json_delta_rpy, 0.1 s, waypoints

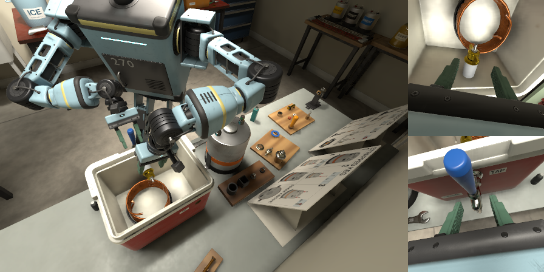R 379 78 931, 49 47 -73, 71 -71 3, 50. L 491 200 978, 3 -30 -95, 68 -69 24, 60. Base. Camera 799 401 1542, -64 -8 -76, -19 98 6

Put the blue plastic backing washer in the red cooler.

{"right": {"position": {"x": -8.8, "y": -20.2, "z": 33.6}, "rotation": {"roll": 0.5, "pitch": 1.0, "yaw": 0.1}}, "left": {"position": {"x": -0.1, "y": 0.2, "z": 43.8}, "rotation": {"roll": -0.2, "pitch": -0.1, "yaw": 0.0}}, "base": {"forward": -0.1, "left": 0.1, "turn_left": 0.0}}
